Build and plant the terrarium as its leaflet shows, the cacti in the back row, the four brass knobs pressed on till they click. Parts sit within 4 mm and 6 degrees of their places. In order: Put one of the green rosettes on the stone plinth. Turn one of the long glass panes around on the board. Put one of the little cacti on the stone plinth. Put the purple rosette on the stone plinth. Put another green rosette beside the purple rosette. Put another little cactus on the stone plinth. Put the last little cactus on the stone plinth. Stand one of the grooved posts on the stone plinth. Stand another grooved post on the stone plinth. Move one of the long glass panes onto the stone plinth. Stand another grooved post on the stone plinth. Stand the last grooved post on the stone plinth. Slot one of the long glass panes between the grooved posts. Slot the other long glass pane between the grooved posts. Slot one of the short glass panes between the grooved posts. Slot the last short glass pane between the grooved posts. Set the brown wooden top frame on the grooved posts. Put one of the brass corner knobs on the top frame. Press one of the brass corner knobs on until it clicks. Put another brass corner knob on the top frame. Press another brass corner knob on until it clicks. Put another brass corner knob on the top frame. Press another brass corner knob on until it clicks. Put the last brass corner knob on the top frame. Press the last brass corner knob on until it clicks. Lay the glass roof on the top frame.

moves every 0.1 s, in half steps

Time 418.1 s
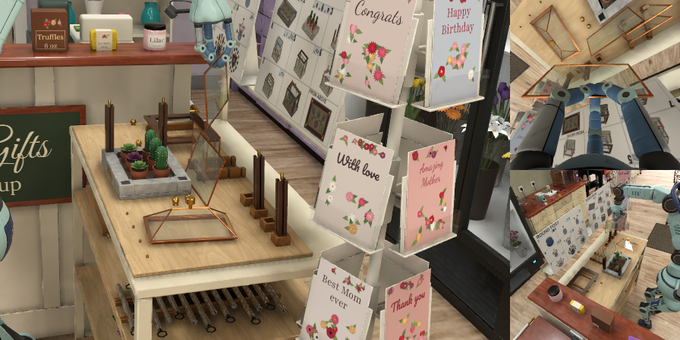C522 R482597655515599498569491572000t500493646i506502646m492505647e390537632

R435488573505534512500
R435492573507536514500
R436496572507536514500
R435502573508536512500
R435504573508536512500
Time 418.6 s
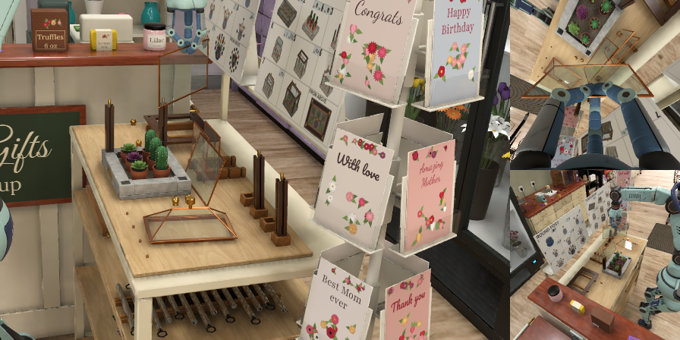C522 R465595674504600499589497545000t500493645i506502646m492505647e385536635

R435508573509536511500
R436512572509534511500
R434516572511534512500
R435518571512536511500
R436522569510536509500
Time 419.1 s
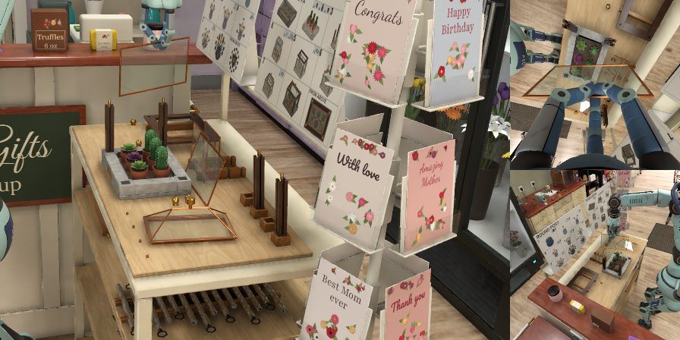C522 R447599693496600507599503513000t500493645i506502646m492505647e381534636

R435528571510534509500
R440546567510532509500
R448564558510530509500
R464584540507520507500
R480598522504512504500
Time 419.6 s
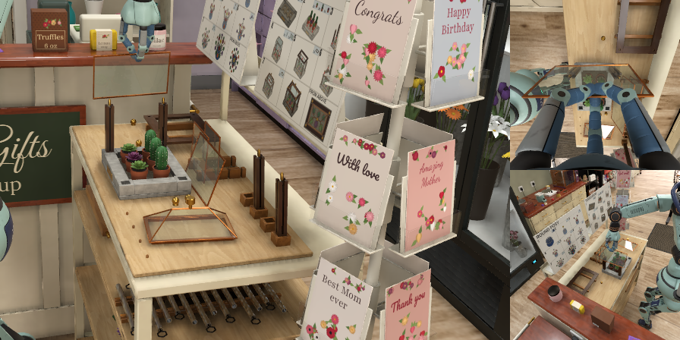C522 R432614710492598516598510486000t500493645i506502646m492505647e379534638

R492606509
R499610501
R500606497
R500594497
R501572499
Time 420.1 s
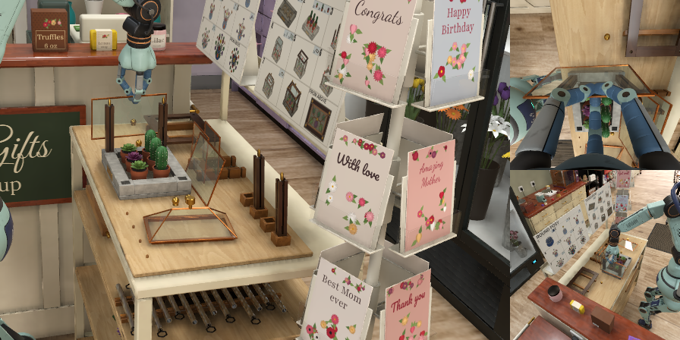C522 R431642711492598517598511484000t500493646i506502646m492505647e385538645

R501550499
R500524500
hold
R499498499
hold
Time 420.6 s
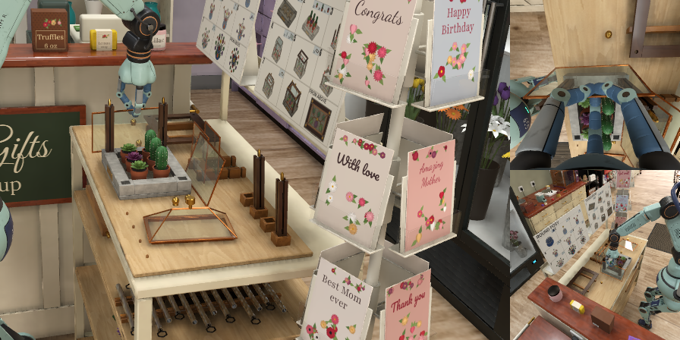C522 R431649711492598517598511484000t500493646i506502646m492505647e387539647

hold
hold
R500510500500504503500
R500522500503508505500
R501528501
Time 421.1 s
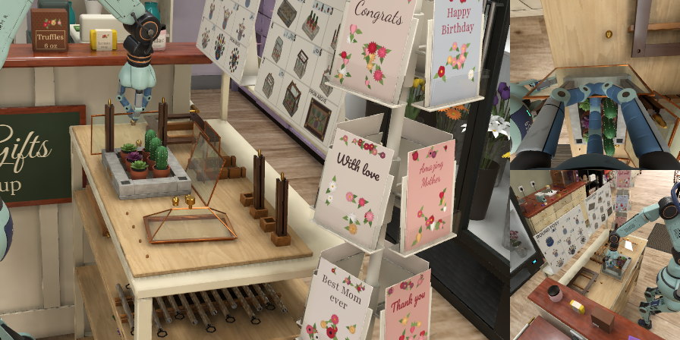C522 R431652711490598519597513481000t500493646i506502646m492505647e388540648

R500526500
R500516500
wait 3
Rt500511494i485492490m516490490
Rt500499500i499500500m501500500
Rt500498500i502501500m498501500
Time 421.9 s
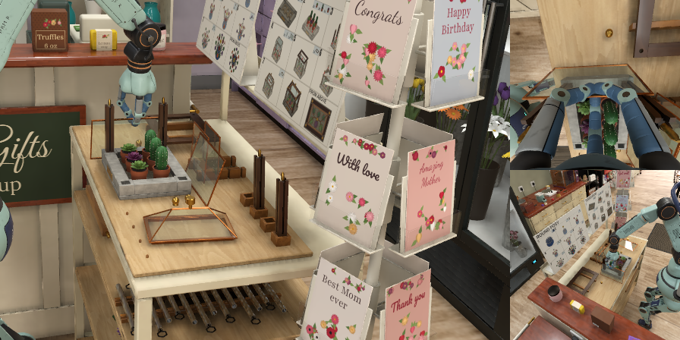C522 R431655711490598519597514480001t500492646i506502646m491505647e390541649

Rt500496499i503502499m497502499
Rt500491500i509506500m492504499
Rt500490501i510507501m490505499
Rt500492501m493503500
Rm498501500
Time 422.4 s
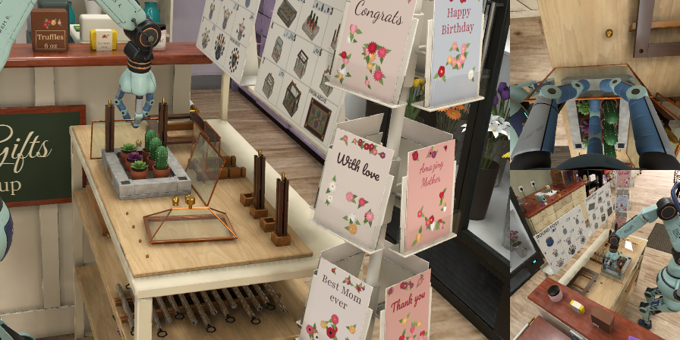C522 R431655711490598519597514480023t500481647i516509647m481511646e390541649

Rt500498500
Ri501501500
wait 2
R501480496t500496500i503502500m497502500
R505458491
R509436487500498500500i503502500m497502500
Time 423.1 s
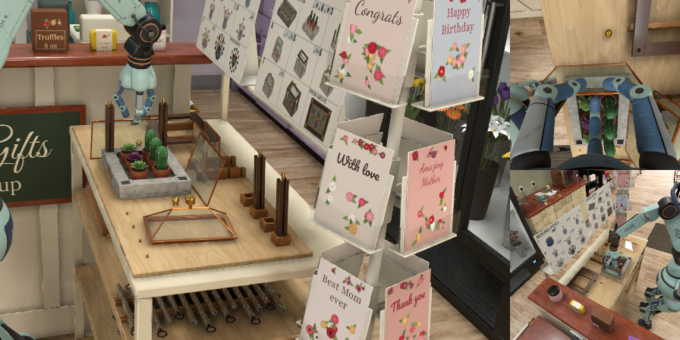C522 R431650710490598519597514480030t500476647i520511647m480511646e388540647

R514428478497496500500
R531448450496490499500
R548476422494486498500
R557490409493482496500
R560492408494482495500
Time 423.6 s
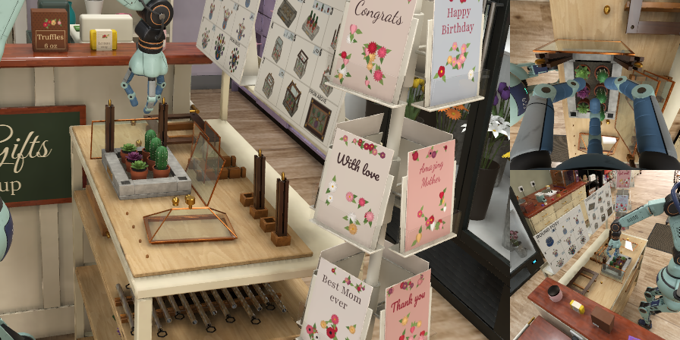C522 R441639695490598515599511490034t500475647i522512647m478512646e386537640

R561492410494482495500
R563492411493482496500
R570494415493482496500
R574494419493482493500
R579494423493484493500
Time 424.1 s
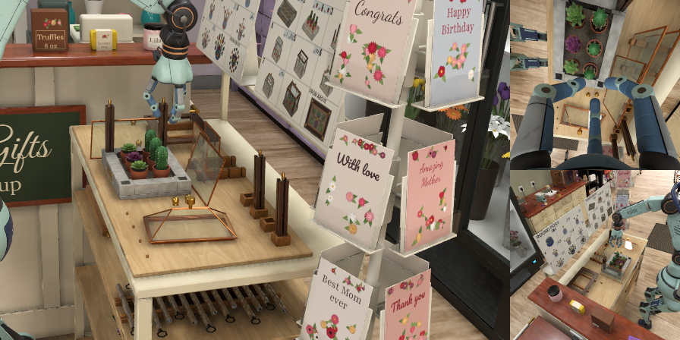C522 R459637671492599509600507507034t500475647i522512647m478512646e391538635

R584494430494484495500
R588494436494484495500
R591494439494484495500
R593496443497486495500
R594496445497486495500
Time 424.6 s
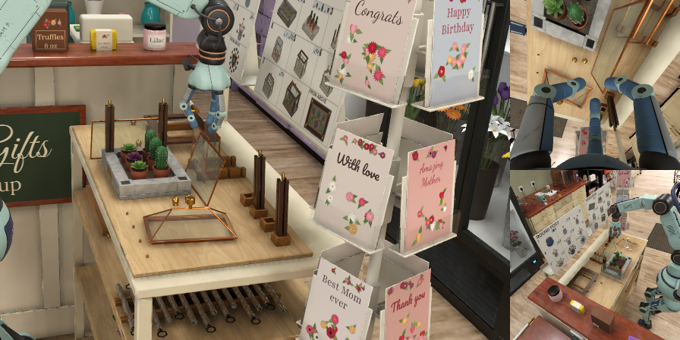C522 R483635654495600504598504521034t500475647i522512647m478512646e405546633

R593494446495486493500
R593494446495486493500
R592496448495486493500
R584500454497488495500
R558512468498492496500
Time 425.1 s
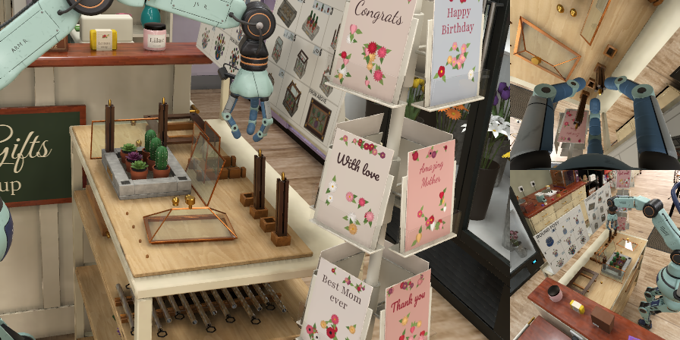C522 R507633640499600501594501533034t500475647i522512647m478512646e423561630

R529524483497496497500
R510518495
hold
hold
hold
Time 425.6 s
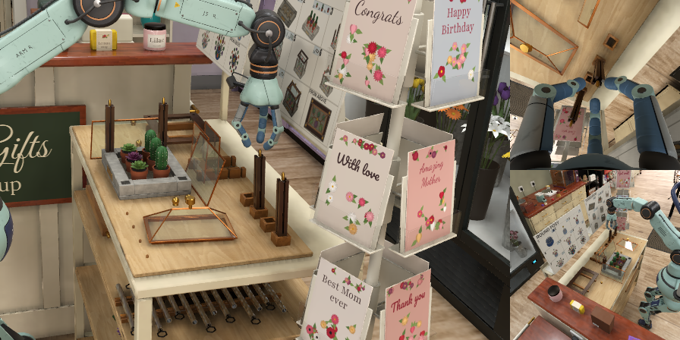C522 R511637637500600500594500535034t500475647i522513647m478512646e426564629

hold
R499512499
R499526499501498499500
R499538499
R500544500
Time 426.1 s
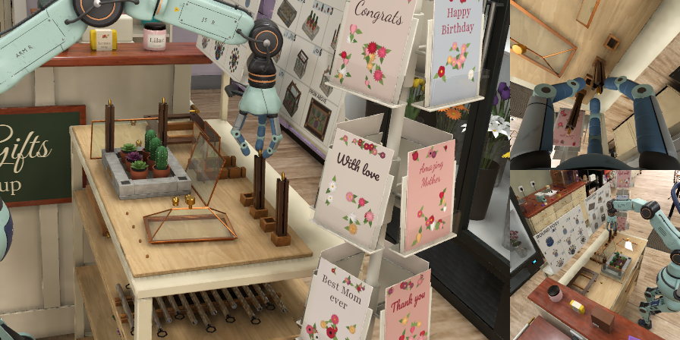C522 R511643637500600500594499535034t500475647i522513647m478512646e426564629

R500538500
R500528500
hold
R499504501
hold
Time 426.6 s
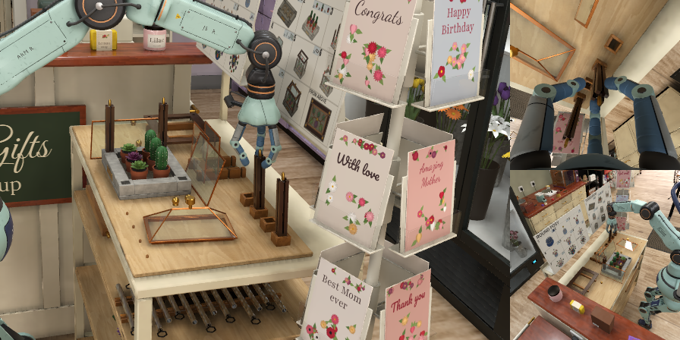C522 R511648637501600500593499535034t500475647i522513647m478512646e427566629

R500500500
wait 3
Rt500509502i493496501m506496501
hold
Rt500511500i492495500m507496501
Rt500508498i494497499m506497499
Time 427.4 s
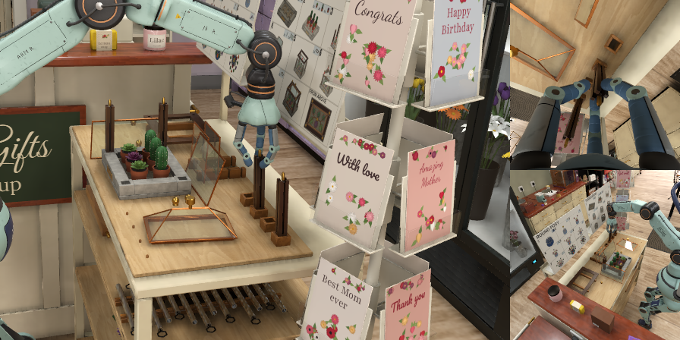C522 R511648637501600500593499535019t500485648i516509648m483509648e427566629

Ri491496497m510495497
Rt500503499i488495495m512495496
Ri485495494
Rt500503500i484496493
Rt500504499i483498492
Rt500505498i482499492
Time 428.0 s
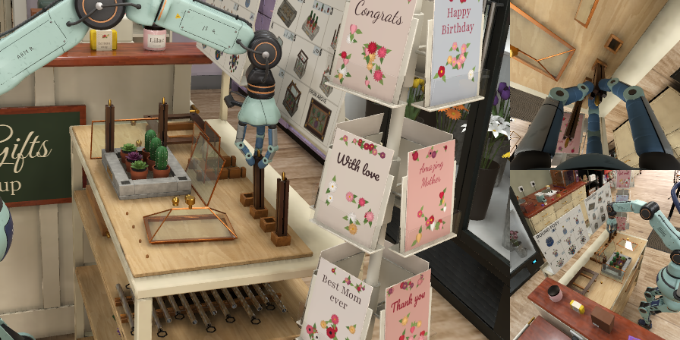C522 R511648637501600500593499536013t500490647i514507648m484507648e427566629

hold
hold
R500482500
R500462500
R497440500
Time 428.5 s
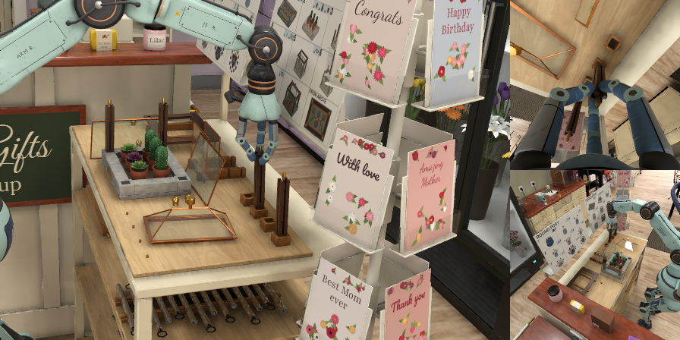C522 R511644637501600500593499536013t500491647i513509648m483506649e426565629

R489432501
R456446501499500501500
R421476502
R404490503500500503500
R398496503
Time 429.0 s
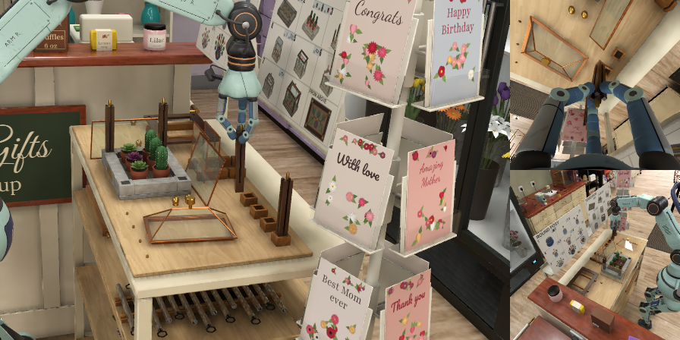C522 R497633638500600500593500536013t500491647i512510647m482505649e413551629

R400500505499500504500
R397500505
R400500508
R400500510499500504500
R402500517
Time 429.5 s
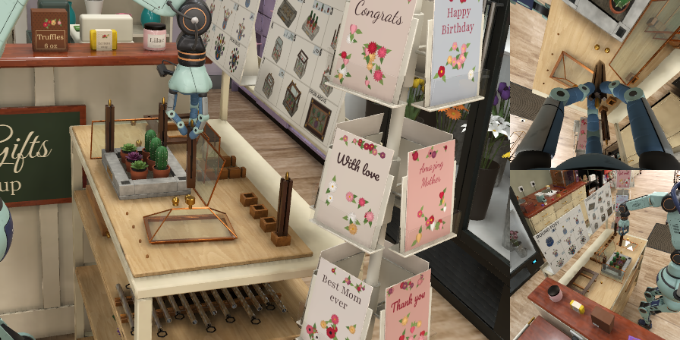C522 R469633639499600499593502536013t500491647i512510647m482505649e391537628

R401500522499500504500
R402500526499500504500
R407500530500500506500
R414500534500500506500
R421500535499500504500
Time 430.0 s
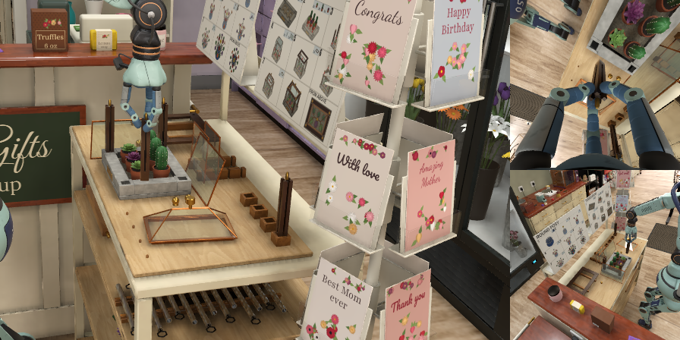C522 R443634646496600498593504536013t500491646i512510647m482505649e372531626

R441498528499500504500
R462498519
R484500510
hold
hold
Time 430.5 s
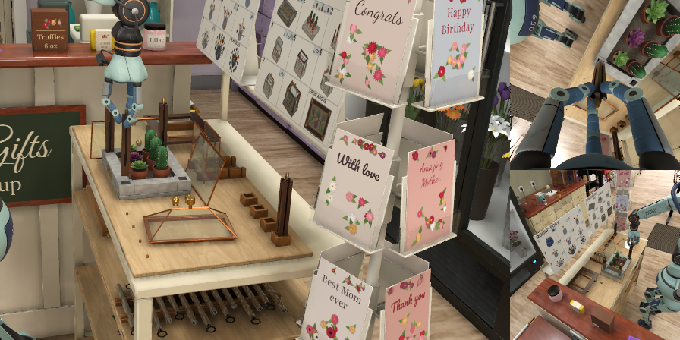C522 R434634651494600497593506536013t500491646i512510647m482505649e366530625

hold
hold
R499504501499494499500
R497508503497486497500
R496510504496480496500
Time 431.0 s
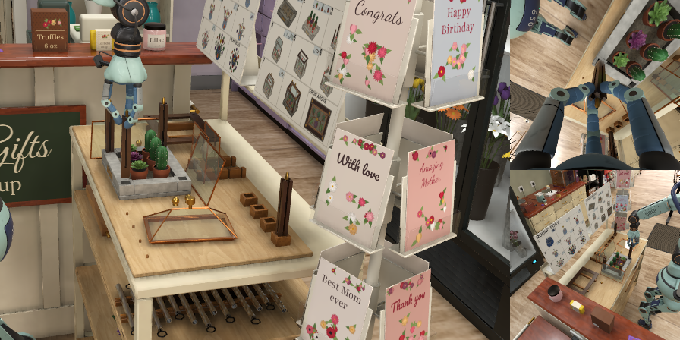C522 R434635651496600496591506542013t500491646i512510647m482505649e367530625

R495512503496478496500
R495512503496482496500
R496508502496488496500
R499504501499492499500
hold
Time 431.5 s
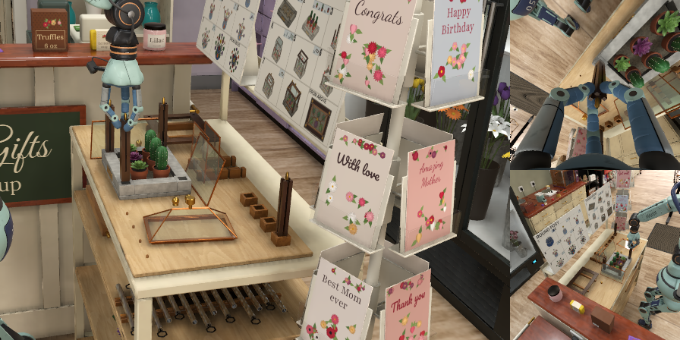C522 R433637651499600492585505553013t500491646i512510647m482505649e366530625

R500500500500500500500
hold
hold
R501500499
R504502496500502497500
R503504497
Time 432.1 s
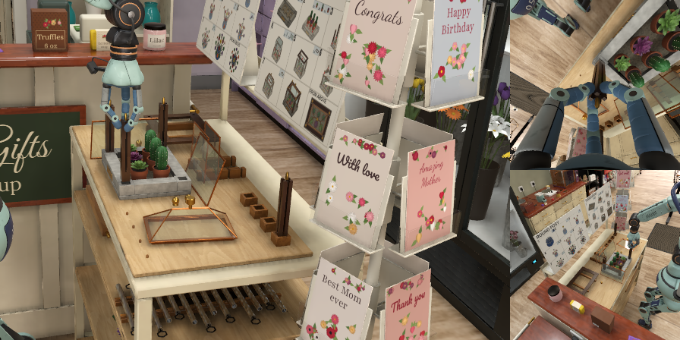C522 R433637651500600492585504552013t500491646i512510647m482505649e366530625

R501506499
R500508500
R500510500
R500512500
R500514500
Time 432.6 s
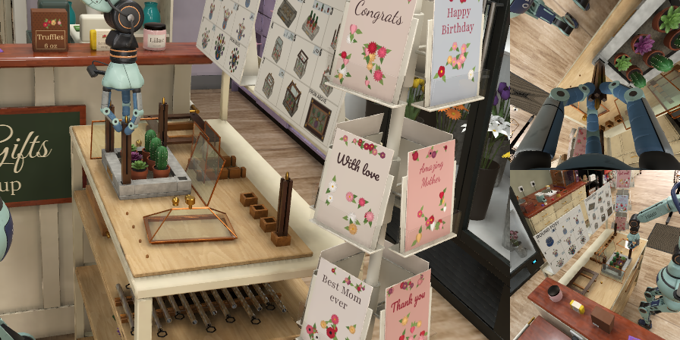C522 R433639651501600492585504552012t500492646i511510647m481504649e367530625

hold
hold
hold
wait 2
R500494500
R500484500
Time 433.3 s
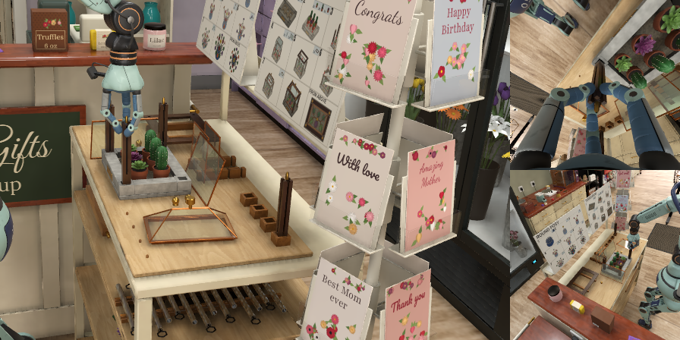C522 R433640651500600492585504552012t500492646i510511647m481504649e367530625

R500478500
R500480500
R500488500
hold
hold
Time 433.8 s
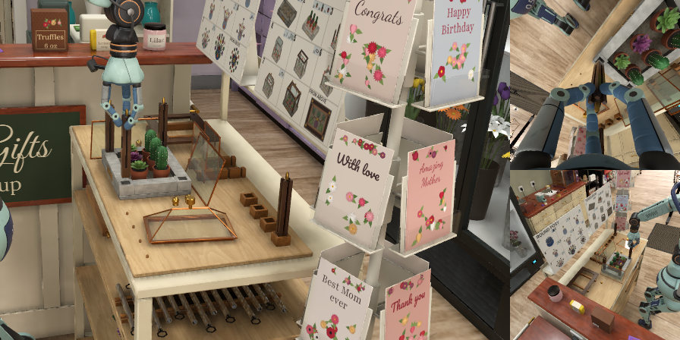C522 R433636651500600492585504552012t500492646i510511647m481504649e365529625

hold
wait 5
R497506500501496499500
R497512500501492499500
R496512502500492497500
R497510500500492497500
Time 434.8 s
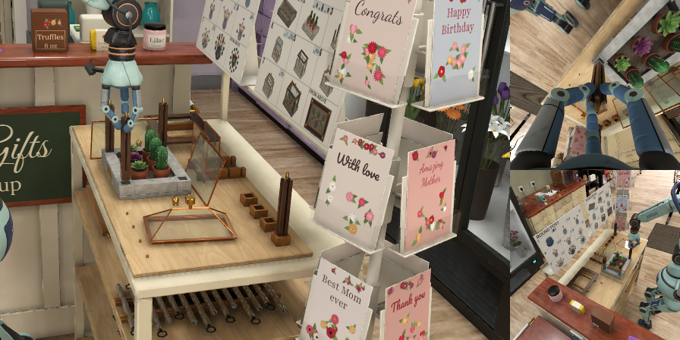C522 R433638651502600493583503556012t500492646i510511647m481504649e365529624

R497506500
hold
hold
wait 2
R503500500
R503500500501502499500
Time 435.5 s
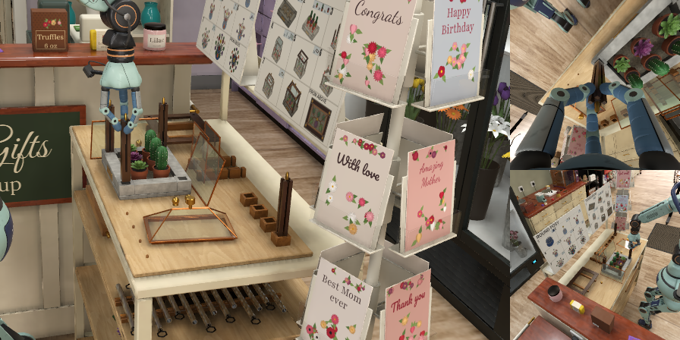C522 R433639651503600493582502557012t500492646i510511647m481504649e365529624

R503504500
R500506500
R500510500
R500510500
R500512500
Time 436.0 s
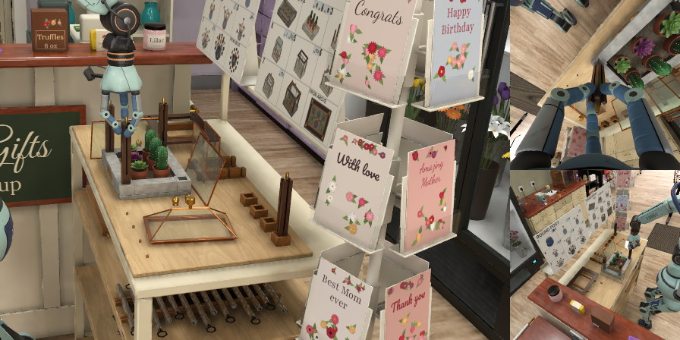C522 R433641651503600493582501557012t500492646i510511647m481504649e366530625

R500510500
R500506500
hold
hold
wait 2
R500512500
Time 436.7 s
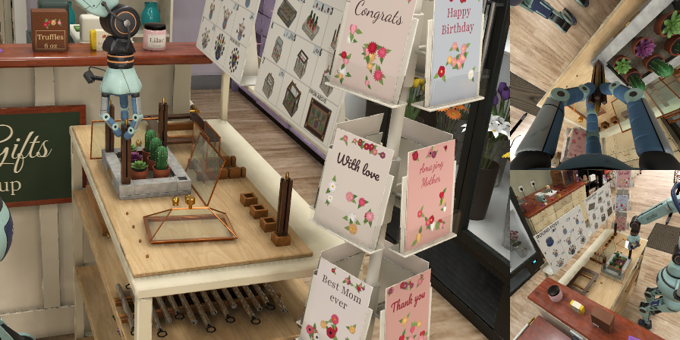C522 R433642651503600493582501557012t500492646i510511647m481504649e367530625

R500522500
R500526500
R500522500
R500512500
hold
